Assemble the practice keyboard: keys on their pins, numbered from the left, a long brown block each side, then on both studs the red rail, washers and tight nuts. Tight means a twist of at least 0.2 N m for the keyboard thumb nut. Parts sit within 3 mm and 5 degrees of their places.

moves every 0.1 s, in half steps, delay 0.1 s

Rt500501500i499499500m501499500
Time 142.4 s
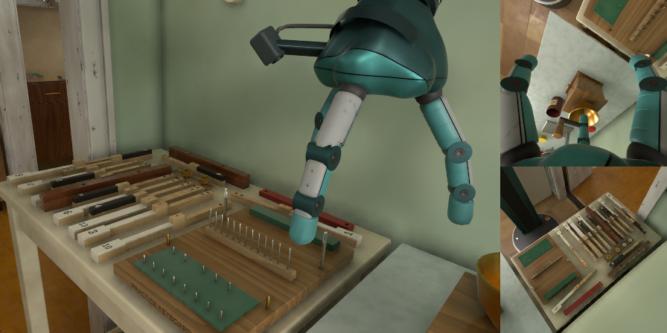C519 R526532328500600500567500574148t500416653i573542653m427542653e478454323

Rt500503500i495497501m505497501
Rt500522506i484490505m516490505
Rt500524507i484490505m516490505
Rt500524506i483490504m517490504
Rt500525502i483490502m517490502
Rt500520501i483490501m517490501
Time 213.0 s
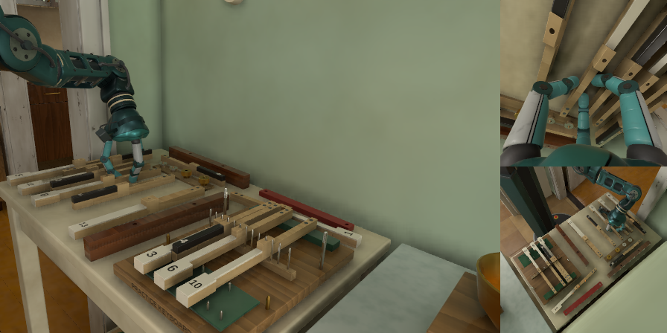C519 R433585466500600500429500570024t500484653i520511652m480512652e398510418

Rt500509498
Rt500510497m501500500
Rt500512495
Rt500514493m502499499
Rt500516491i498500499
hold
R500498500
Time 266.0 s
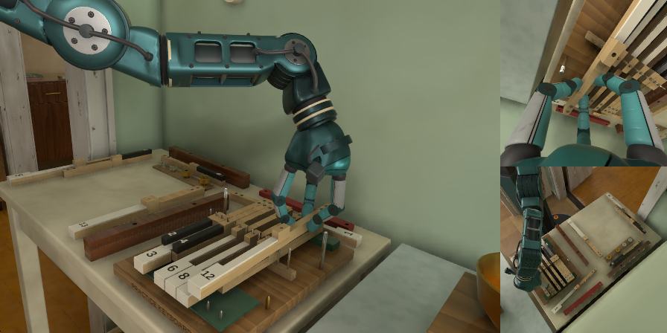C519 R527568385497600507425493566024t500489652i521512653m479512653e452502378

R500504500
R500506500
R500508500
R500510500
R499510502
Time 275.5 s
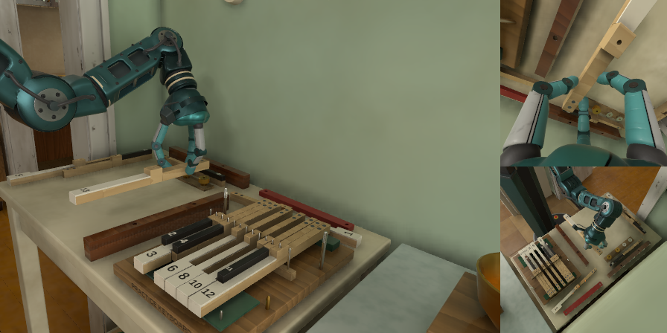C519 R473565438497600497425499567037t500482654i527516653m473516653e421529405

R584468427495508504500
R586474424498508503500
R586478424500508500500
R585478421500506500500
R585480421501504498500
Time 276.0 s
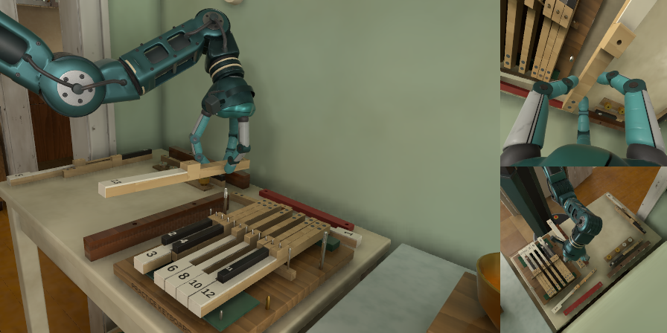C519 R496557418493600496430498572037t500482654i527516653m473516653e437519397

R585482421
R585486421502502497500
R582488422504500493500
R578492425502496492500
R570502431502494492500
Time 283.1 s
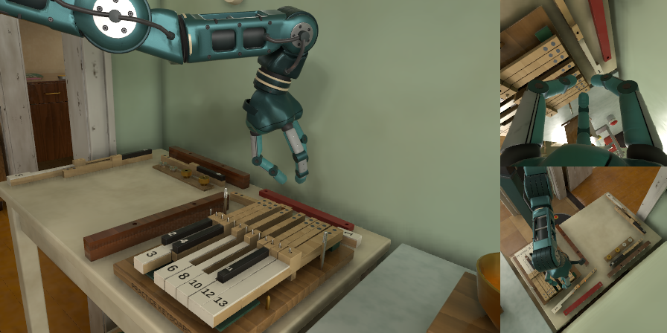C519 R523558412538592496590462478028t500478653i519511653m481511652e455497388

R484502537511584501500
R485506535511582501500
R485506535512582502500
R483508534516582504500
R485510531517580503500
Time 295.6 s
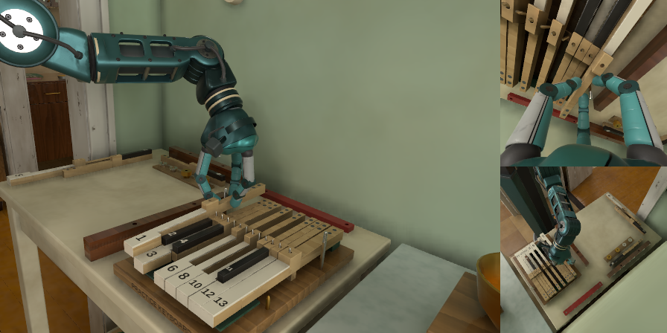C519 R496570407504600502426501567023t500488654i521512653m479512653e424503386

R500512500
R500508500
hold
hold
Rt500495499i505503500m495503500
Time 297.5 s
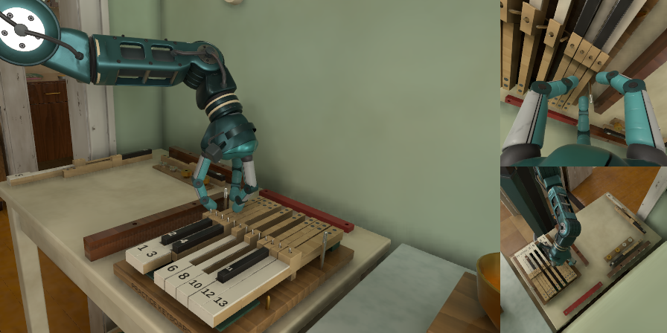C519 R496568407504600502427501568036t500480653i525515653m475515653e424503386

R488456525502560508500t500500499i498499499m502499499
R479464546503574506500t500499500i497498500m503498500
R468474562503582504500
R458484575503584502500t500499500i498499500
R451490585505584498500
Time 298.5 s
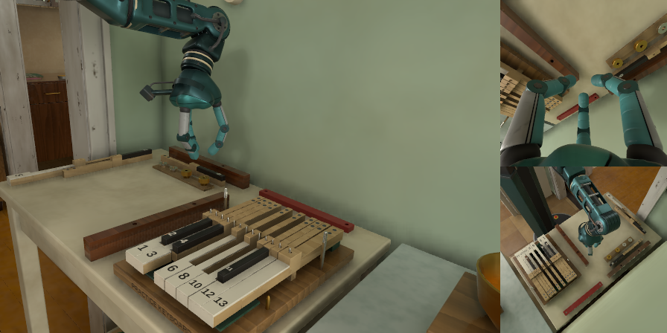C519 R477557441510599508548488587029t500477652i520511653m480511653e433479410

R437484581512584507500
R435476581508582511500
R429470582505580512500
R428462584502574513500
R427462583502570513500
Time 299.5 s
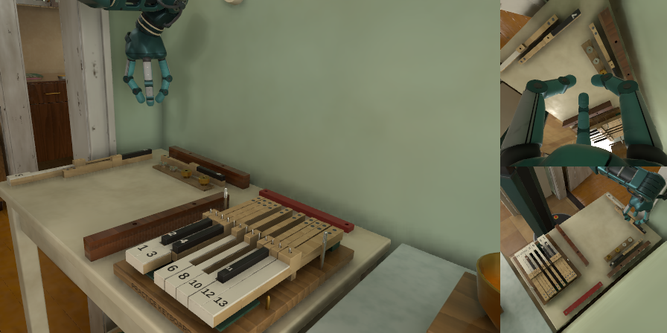C519 R439538487504600500593496463029t500477652i520511653m480511653e417475426

R453458565500542504500
R462466552501536503500
R471472541501530503500
R482482524502518501500
hold
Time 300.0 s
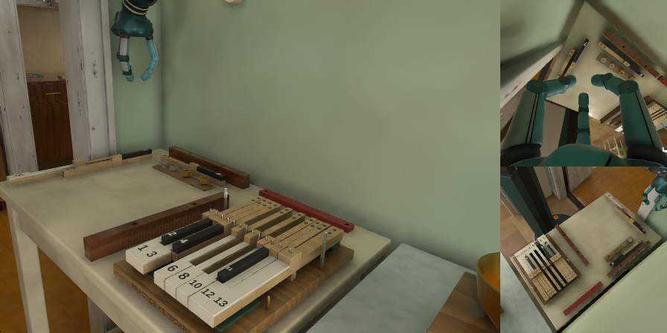C519 R428528502500600499575499433029t500477652i520511653m480511653e412469432

R500502500502500501500
hold
hold
hold
R498506499
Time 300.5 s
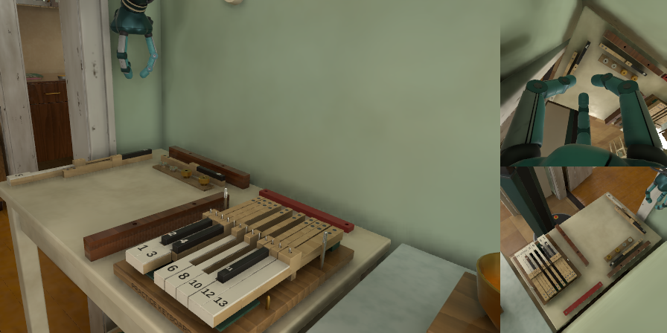C519 R428528502500600500574500433029t500477652i520511653m480511653e412470431

R498516499e500516500
R500528500e500530500
R502538501e502538501
R502546501e502540501
R500554500e500540500
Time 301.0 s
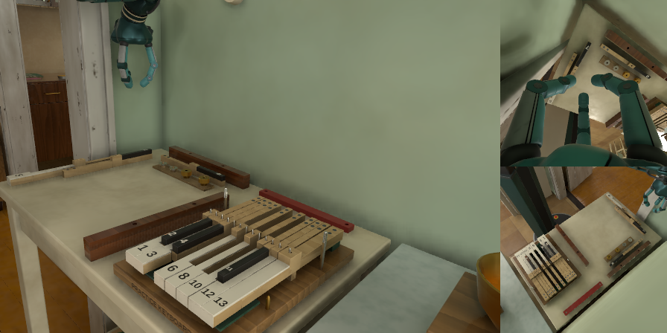C519 R427535502500600500574500433029t500477652i520511653m480511653e412475431

R500544500e500538500
R500538500e500538500
R500538500e500540500
R500538500e500540500
R500538500e500540500
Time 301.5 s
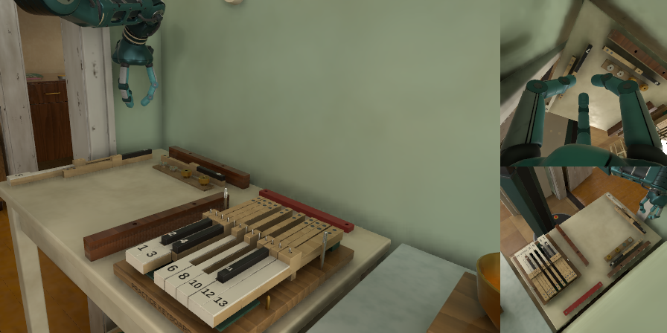C519 R428548502500600500574500433029t500477652i520511653m480511653e412489431

R500536500e500540500
R498540499e500540500
R500538500e500538500
R500538500e500538500
R500538500e500538500
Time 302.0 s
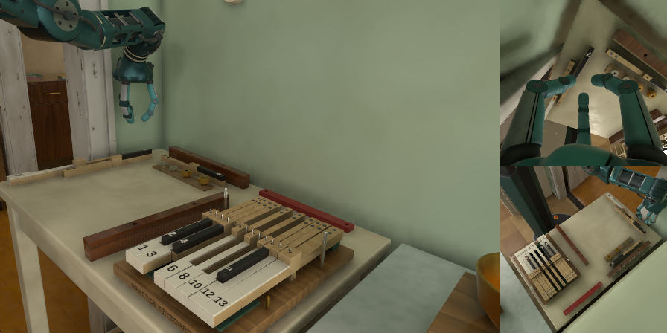C519 R427559502500600500574500433029t500477652i520511653m480511653e412499431

R500538500e500538500
R500536500e500538500
R500536500e500538500
R500538500e500538500
R500538500e500540500
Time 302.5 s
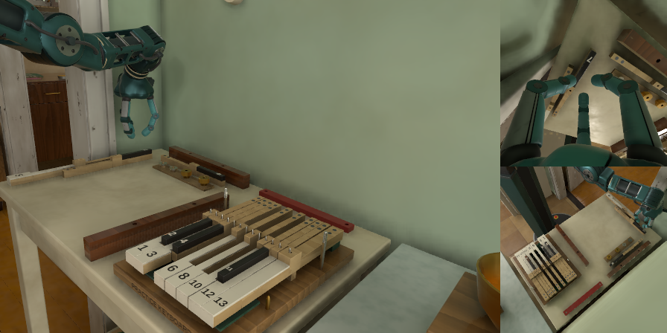C519 R428568502500600500574500433029t500477652i520511653m480511653e412508431

R500532500e500540500
R500520500e500534500
R500508500e500516500
Re500502500
hold
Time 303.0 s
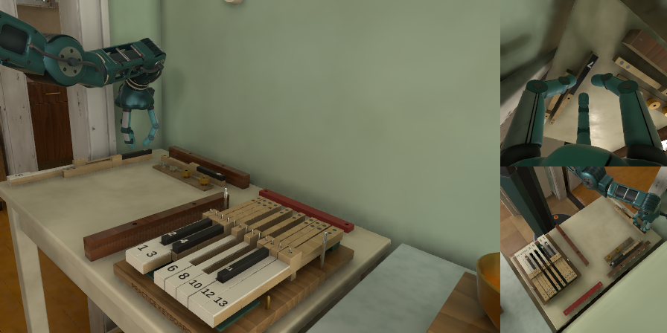C519 R428574503500600500574500433029t500477652i520511653m480511653e412516431

R498502499
hold
R500504500
R500514500
R500526500500498500500
R500532500
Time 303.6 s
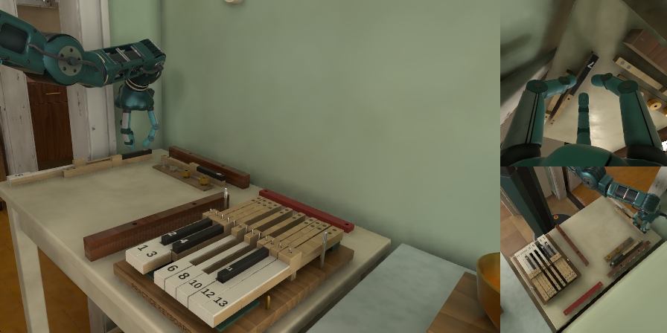C519 R427576502500600500574500433029t500477652i520511653m480511653e412516431

R500530500
R497522501
R496512503
hold
hold
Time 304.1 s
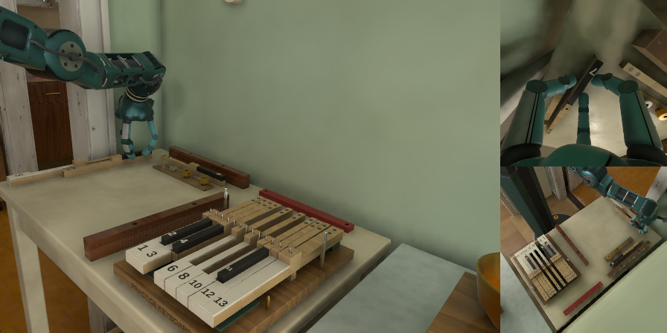C519 R427582503500600500575500433029t500477652i520511653m480511653e412514432

hold
hold
Rt500506502
hold
Rt500506502
Rt500510499
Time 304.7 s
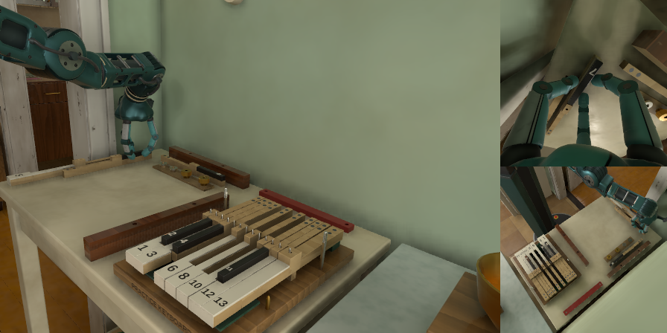C519 R427582503500600500575500433025t500483654i520511653m480511653e412514432

Rt500511497
Rt500513495
Rt500516493
Rt500517491m501499499
Rt500518489i498499499
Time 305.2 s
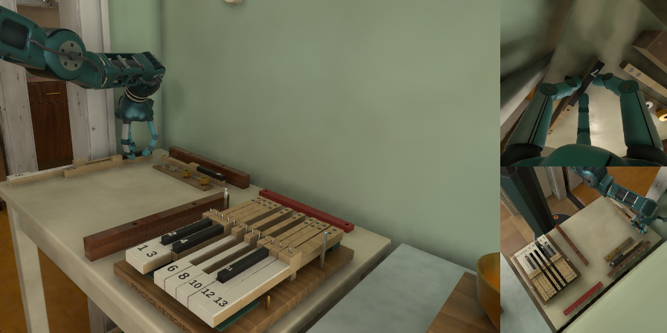C519 R427582503500600500575500433023t500488654i521512653m479512653e412514432

Rt500518489m502499499
Rt500518489i497499499m503499499
R500500500i497499499m503499499
hold
hold
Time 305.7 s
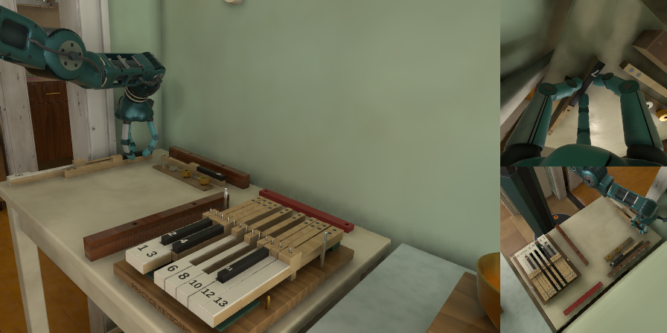C519 R427582503500600500575500433023t500489653i521512653m479512653e412514432

R500490500
R500480500
R500468500
R500460500
R498460499
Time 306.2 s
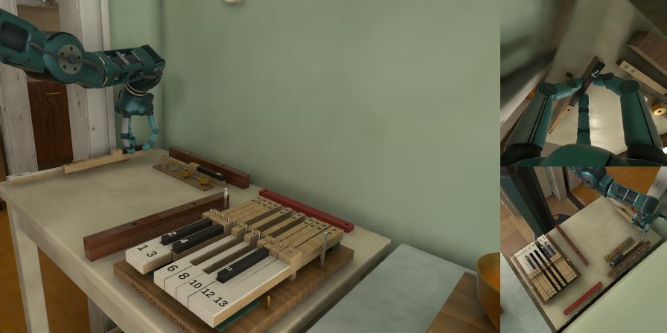C519 R427576503500600500575500433023t500489653i521512653m479512653e411516432

R498466499
R500480500
hold
hold
hold
hold
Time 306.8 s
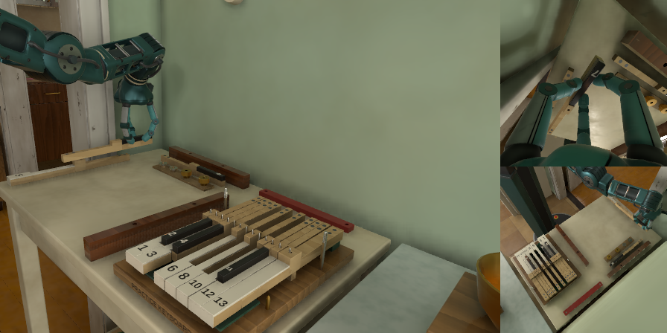C519 R427571503500600500575500433023t500489653i521512653m479512653e411515432

R505482496501490498500
R511466492500476496500
R525464489499462493500
R538470480500452488500
R553482470500444484500
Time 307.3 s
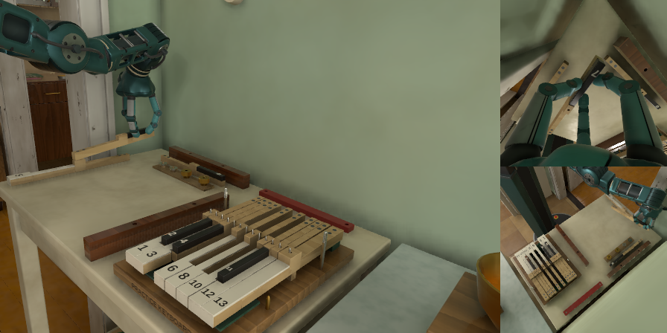C519 R432564500506600501589495455023t500489653i521512653m479512653e414509433

R565494465500440479500
R570504464496440477500
R576508462494440474500
R580512459494440474500
R582516456491440475500
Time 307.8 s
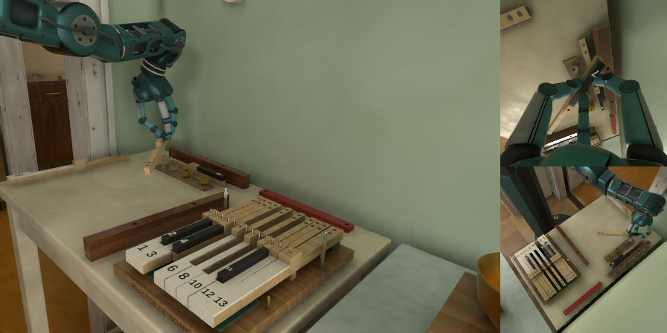C519 R453565491525596508596474510023t500489653i521512653m479512653e421503431

R589514451490440476500
R594512447491440479500
R595508443493444484500
R594504438494448490500
R592500430496452495500
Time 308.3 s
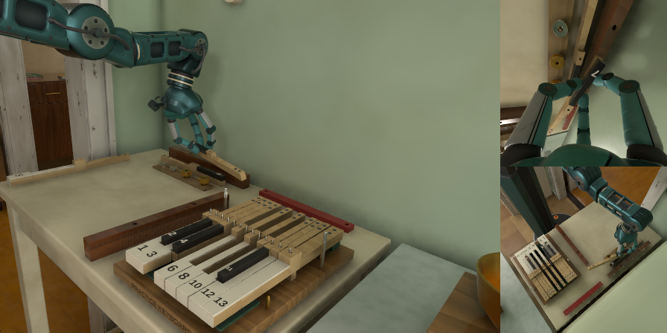C519 R479568476534592519571462559023t500489653i521512653m479512653e430504425

R587498422496456500500
R583490416497460501500
R576484412496462503500
R568482405494466503500
R565474403494468503500
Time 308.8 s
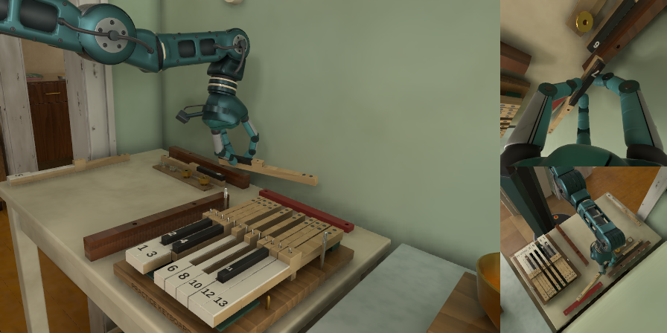C519 R499566455524593527547465581023t500489653i521512653m479512653e441504414

R555474400490466506500
R546468397489464508500
R535466396486460508500
R525470397483454511500
R516472401482450513500
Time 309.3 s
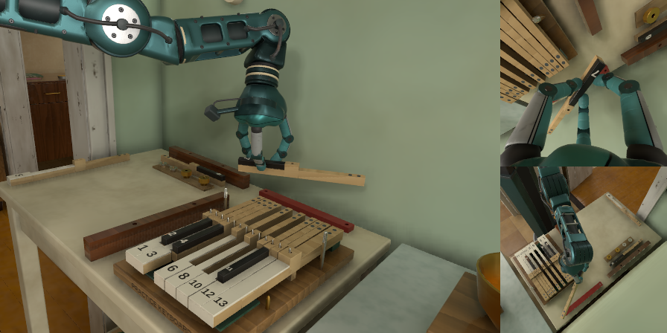C519 R512557424506597522514478597023t500489653i521512653m479512653e452498399

R509478409482446513500
R499486419483444511500
R493488425484444509500
R487490429484446507500
R481490428488448505500
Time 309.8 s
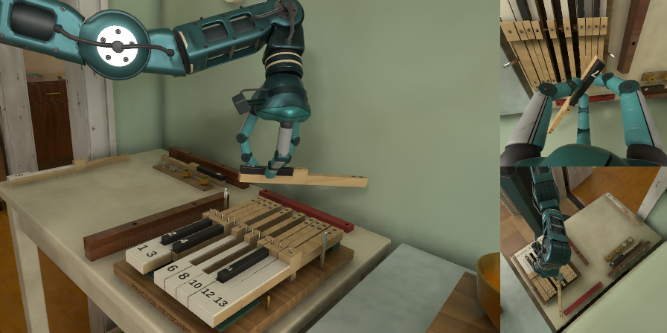C519 R512553401489599505465492594023t500489653i521512653m479512653e452510391

R470492426491450500500
R462492424496454495500
R454494426498460492500
R448500428501468489500
R446514433509476489500
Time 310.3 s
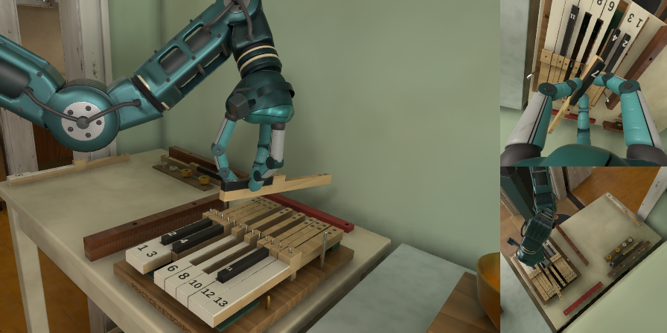C519 R502551383493600497433498575023t500489653i521512653m479512653e445530383

R449528444514484492500
R465542465514492496500
R484546484509496500500
R497532498
hold
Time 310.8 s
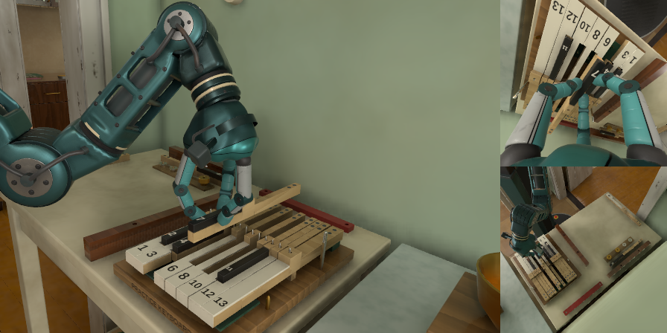C519 R493561372498600506426494566023t500489653i521512653m479512653e433546371

hold
hold
R498498499
hold
hold
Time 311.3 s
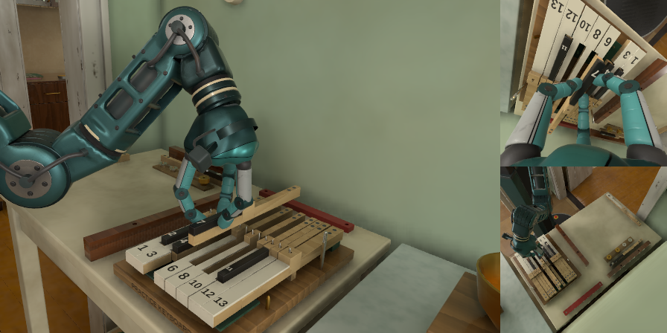C519 R493561372498600506426494567023t500489653i521512653m479512653e433546371

hold
R500504500503500499500
R501508498504500500500
R503510499503500502500
R502510501
R502508501502500501500
R500508500
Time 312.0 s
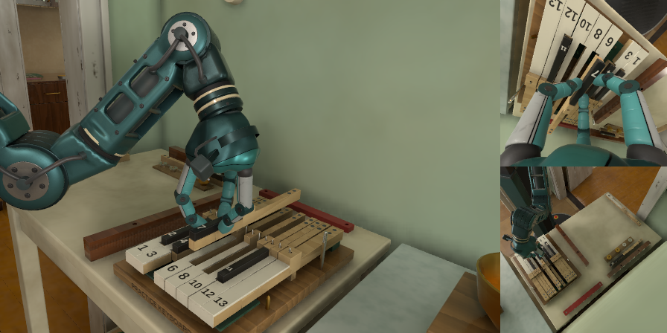C519 R494564372497600508426492566023t500489653i521512653m479512653e432547370

R500506500
R498506499
R500506500
R500506500
R500504500
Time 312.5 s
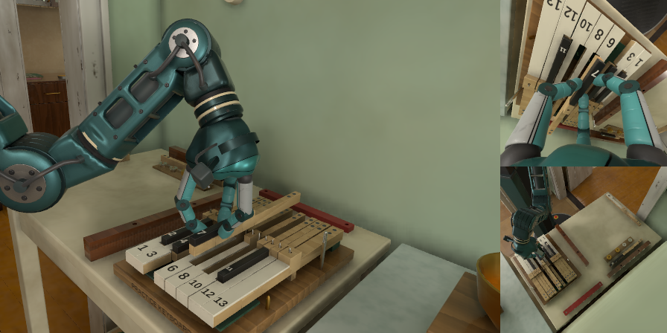C519 R494565372497600509426492567023t500489653i521512653m479512653e432548370

R500504500
R499504502
R498504503
R499504502
R500508500
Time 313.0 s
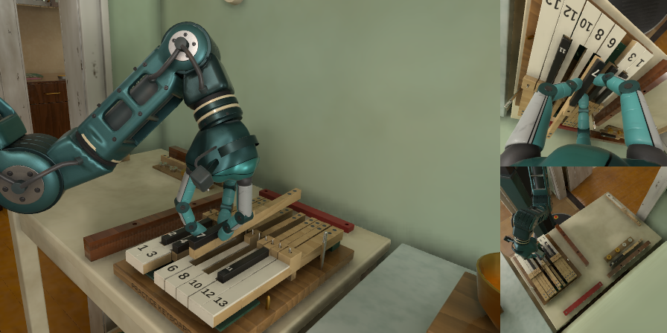C519 R493566373497600509426492567023t500489653i522512653m479512653e431548370

R500514500
R500520500
R500522500
R498520499497500501500
R499512497
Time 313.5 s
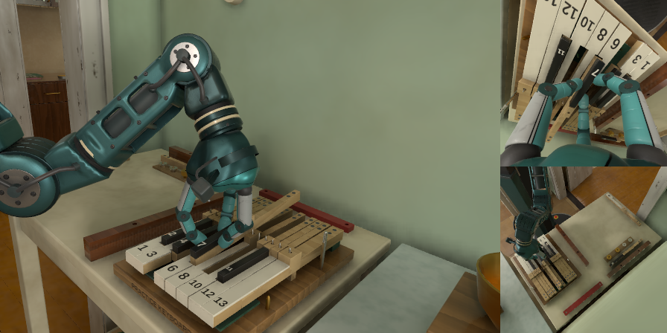C519 R494571373497600509426492566024t500490652i522513653m478513653e429550370

hold
R497502496
hold
Rt500500498i506503500m494504500
Rt500494499i505503499
hold
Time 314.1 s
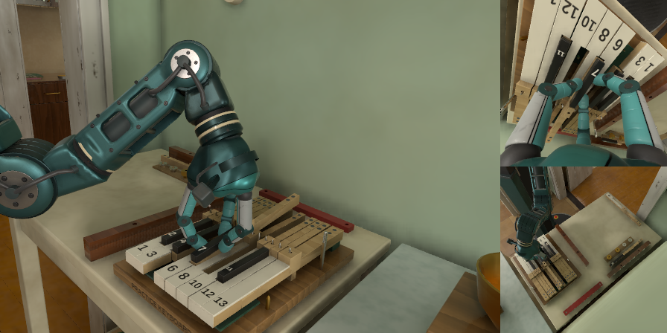C519 R494572373497600508426492566028t500489652i524514653m476514653e429550370

Rt500494499i505503499m494503500
Rt500496501i504502500m498501500
Rt500499501i502501500m500500499
Rt500501501
Rt500502501
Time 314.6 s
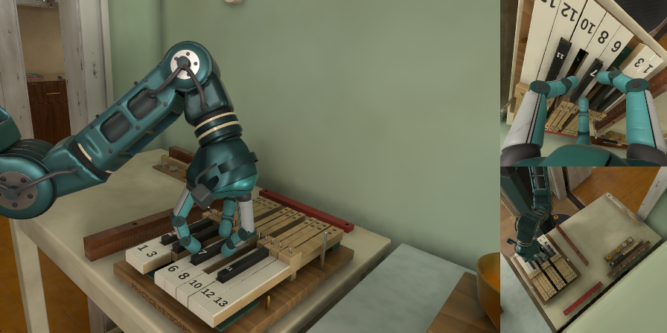C519 R494572372496600508426492567040t500482652i529517652m471517652e429550370

hold
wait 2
R501472503500502500500t500493499i498499500m502499500
R501444510497502501500t500493499i493496500m507496500
R510438540492504502500t500496499i499500500m501499500
R518448574487506502500t500504498i495497498m506497498
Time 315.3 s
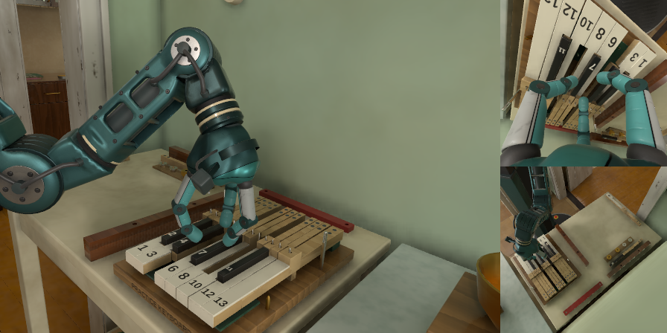C519 R494564374496600506427493568037t500478652i526515652m475515652e434545374

R521466603486506504500t500499500i498499500m502499500
R519484618488508505500t500498501i497498501m503498501
R516494623488514505500m502499501
R512500623492520502500i497498501m503498501
R507506623497528498500t500505499i494497498m506497498
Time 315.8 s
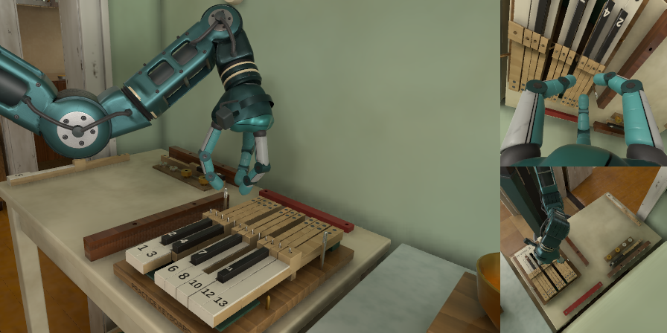C519 R499558400492600496433498574033t500477652i523513653m478513653e439533391

R502510620501534494500t500510496i488493494m512493494
R498516615509544489500t500499500i499499500m501500500
R495522609516554484500m497502502
R493526599523564483500
R492528585529570484500
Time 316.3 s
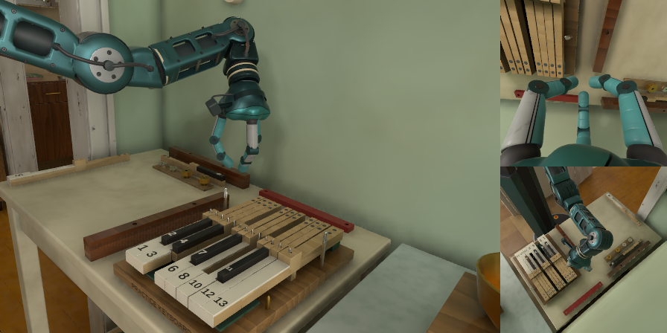C519 R499562435500600503469497595026t500478652i518511652m482510652e441509411

R492528573533576486500
R490526563534578489500
R488522555529582493500
R485518547526582498500
R482512540524582502500
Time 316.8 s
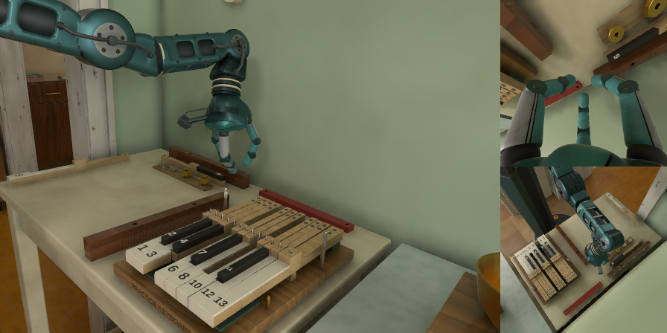C519 R496569454521595522538471588029t500477652i520511652m480511653e440504414

R478508536520582504500
R472504530516582509500
R467500527511584513500
R463496525507584516500
R461492522504584518500
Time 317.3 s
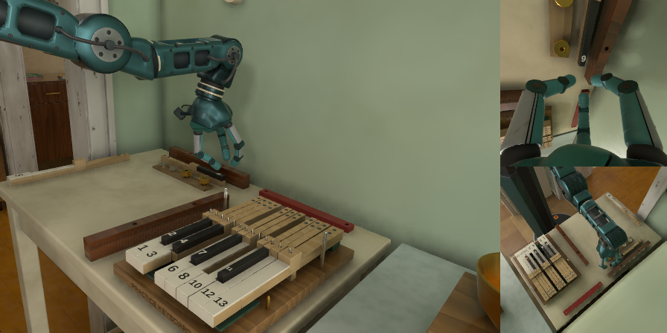C519 R490570463531594517586465538029t500477652i520511652m480511653e438507415

R457490520502584517500
R454488520500584516500
R451488519498582515500
R450486520495584513500
R450488520495584509500
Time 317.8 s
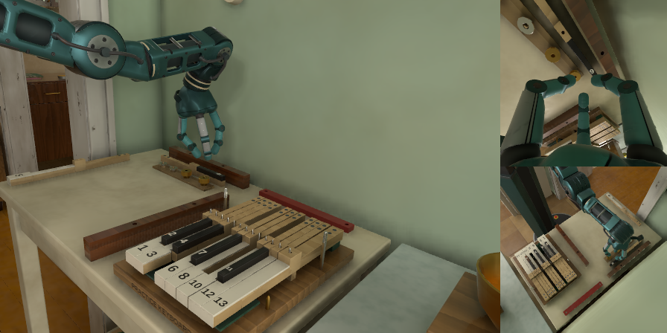C519 R476567468520598494588479457029t500477652i520511652m480511653e433513418

R454488520495584504500
R459492521495586502500
R463494521496586500500
R471500520498584499500
R478506520499582497500
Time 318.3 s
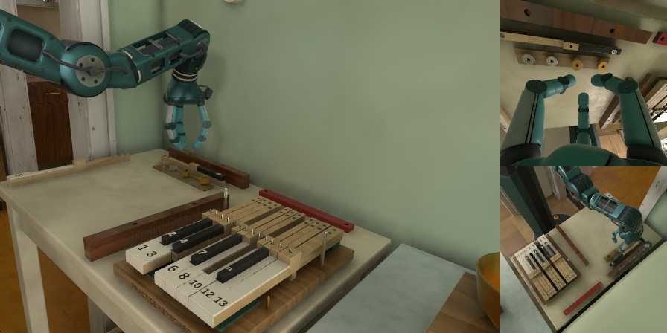C519 R464565474505598479530478407029t500477652i520511652m480511653e425520420

R484512516499574497500
R489518512501564498500
R493526508501548498500
R497530505501532498500
R499520502501516498500
